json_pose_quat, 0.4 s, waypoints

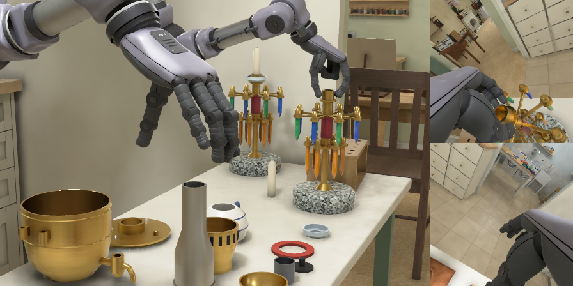R 600 -440 332, 0 0 -100, 100 0 0, 96, tips 15 -12 123, 26 105 124, 5 106 125, -16 106 122, -40 102 103. L 499 405 280, 0 -1 -100, -79 -61 0, 34, tips 15 -22 124, 23 -71 125, 5 -71 125, -11 -40 66, -27 -38 59. Base. Camera 989 -1107 506, -45 86 -22, 88 47 1
{"right": {"position": [0.600, -0.440, 0.332], "rotation": [0.001, 0.707, 0.707, 0.000], "gripper": 0.096, "thumb": [0.015, -0.012, 0.123], "index": [0.026, 0.105, 0.124], "middle": [0.005, 0.106, 0.125], "ring": [-0.016, 0.106, 0.122], "little": [-0.040, 0.102, 0.103]}, "left": {"position": [0.499, 0.405, 0.280], "rotation": [0.004, 0.898, -0.440, 0.004], "gripper": 0.034, "thumb": [0.015, -0.022, 0.124], "index": [0.023, -0.071, 0.125], "middle": [0.005, -0.071, 0.125], "ring": [-0.011, -0.040, 0.066], "little": [-0.027, -0.038, 0.059]}, "base": [0.000, 0.000, 0.000]}

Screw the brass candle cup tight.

{"right": {"position": [0.600, -0.440, 0.331], "rotation": [0.000, 0.707, 0.707, 0.000]}, "left": {"rotation": [0.002, 1.000, -0.018, -0.001], "gripper": 0.032, "index": [0.023, -0.072, 0.125], "little": [-0.027, -0.037, 0.058]}}
